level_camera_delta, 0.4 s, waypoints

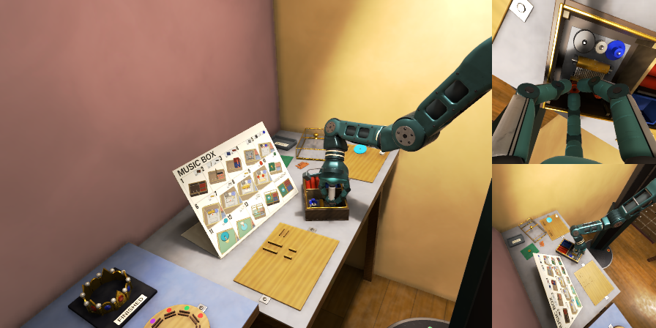R 223 692 937, 0 100 0, 33 0 94, 10, tips 0 -13 151, 12 7 151, -12 7 151. Base. Camera 734, -5 48 87, 99 10 0

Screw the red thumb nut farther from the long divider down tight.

R500502500501604500490t500510495i486492492m513493492 B500500500
